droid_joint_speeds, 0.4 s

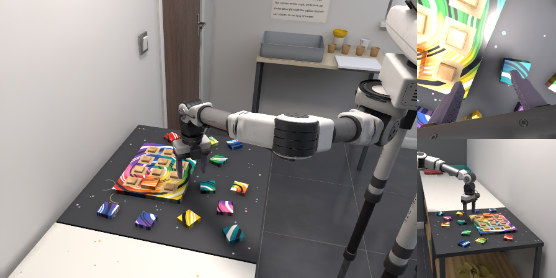R joints -54 104 102 100 79 76 12, 757 56 74, 1 0 -100, -81 -59 -1, 70. Torso joints 639. Base. Camera 529 919 749, 17 -83 -52, -98 -22 3

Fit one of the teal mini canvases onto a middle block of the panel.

[-0.15, -0.02, 0.01, 0.40, 0.13, -0.06, 0.48, 0.36, 0.000, 0.000, 0.000, 0.000]
